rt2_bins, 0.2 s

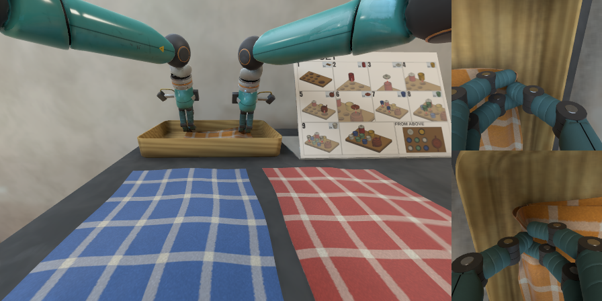R 728 -65 836, 42 1 -91, -91 0 -42, 0, tips 0 -3 142, 12 8 143, -12 2 147. L 740 127 844, 42 1 -91, 91 2 42, 0, tips 0 -11 139, 12 -19 145, -12 -9 144. Base. Head 0 23. Camera 192 0 973, 92 0 -39, 0 -100 0

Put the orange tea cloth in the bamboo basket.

0 129 128 127 128 128 128 255 128 128 128 128 128 128 128 128 128 129 128 127 128 128 128 255 128 128 128 128 128 128 128 128 128 128 128 128 128 128
